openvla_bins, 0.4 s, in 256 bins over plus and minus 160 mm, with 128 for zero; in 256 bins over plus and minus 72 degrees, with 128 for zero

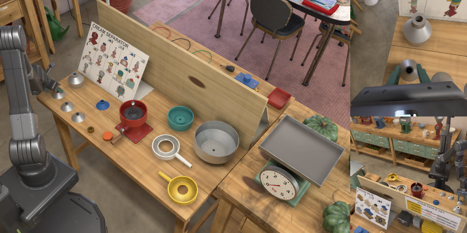R -631 -146 1887, 16 24 96, 89 37 -25, 43. Base. Camera 1423, 6 -64 -76

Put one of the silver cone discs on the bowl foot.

128 128 128 128 128 128 31 128 128 128
